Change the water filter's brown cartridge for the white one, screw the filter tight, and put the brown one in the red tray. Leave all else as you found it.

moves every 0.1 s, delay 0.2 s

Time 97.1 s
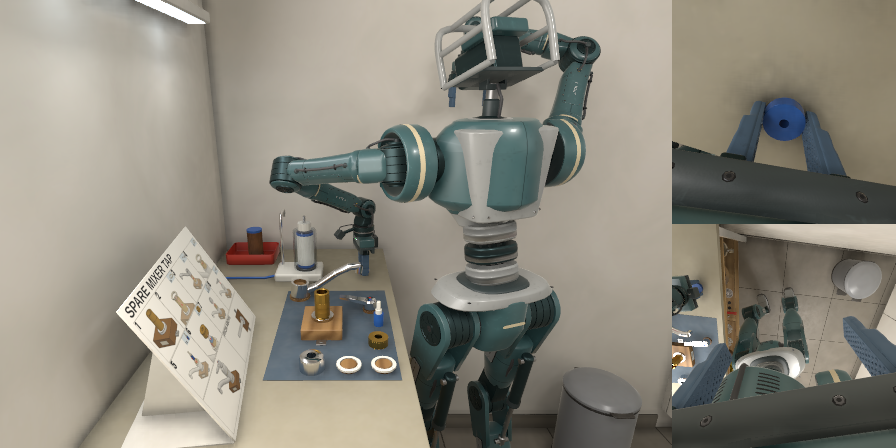C517 R602511587500600500595500531110e672477566 L520639567500600500485500599037e466550527

L500489500500497500500
L500476500500493500500e496486496
L500464500500489500500
L500455500500487500500
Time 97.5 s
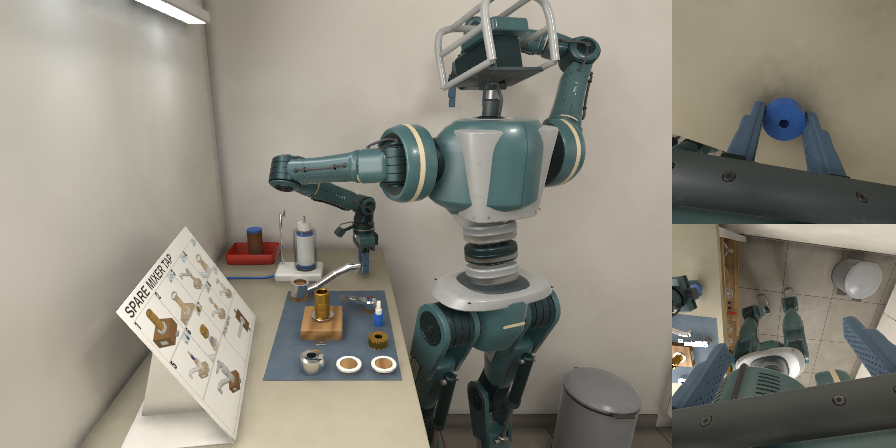C517 R602511587500600500595500531110e672477566 L520632567500600500478500597036e465547526

L500450500500486500500
L500447501500485501500
L500447500499485501500
L500448500499485500500e499476493
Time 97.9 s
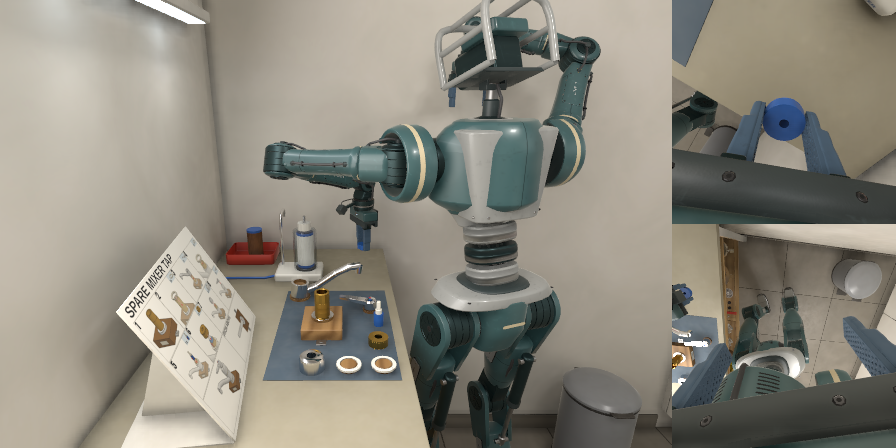C517 R602511587500600500595500531110e672477566 L520612567500600501459499591036e463538521

L497450500500484500500e499476491
L492452499500484500500
L480462498499483500500
L467474496499483500500
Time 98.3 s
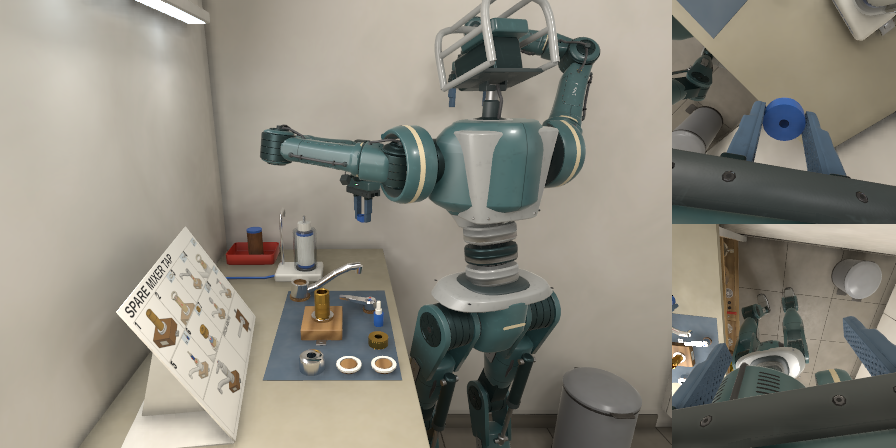C517 R602511587500600500595500531110e672478566 L518589566500600501438499579036e462529516

L457488494500483500500
L450499493500484500500
L447503493500485501500
L448505493500485501500
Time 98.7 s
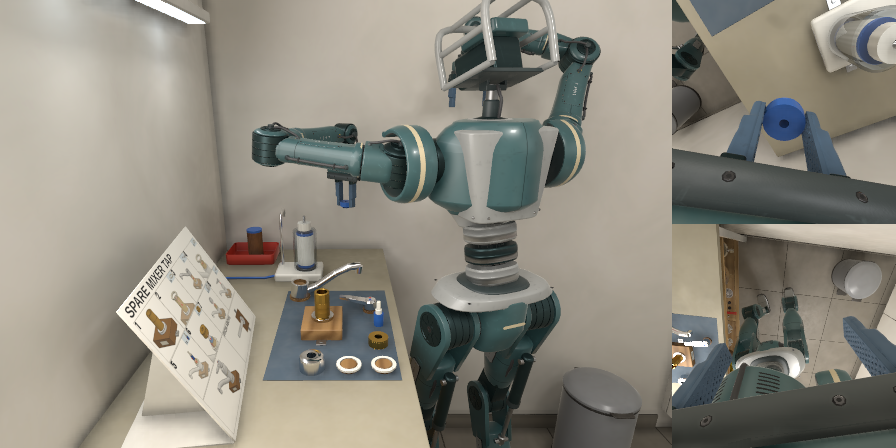C517 R602511587500600500595500531110e672478566 L500582564500600500420500560036e458530501

L450505493500486501500
L453504493500487500500
L464503495500490500500
L476502497500493501500
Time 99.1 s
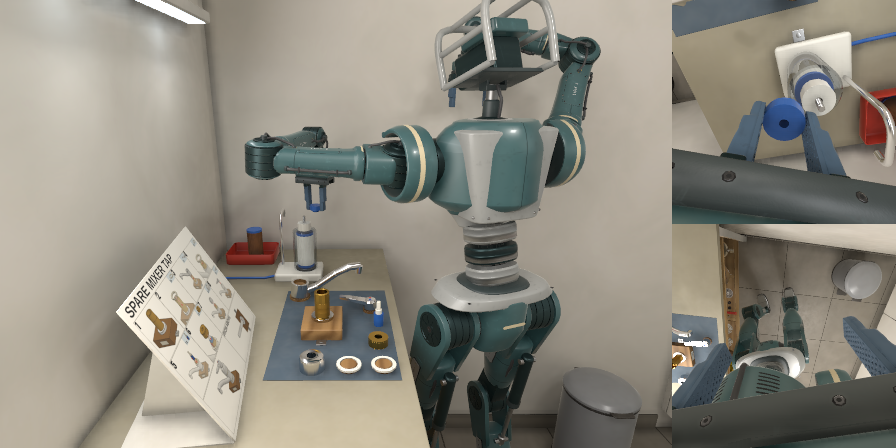C517 R602511587500600500595500531110e672478566 L478584561501600500409500541036e458535488

L489501499500496501500
L497500500
hold
hold
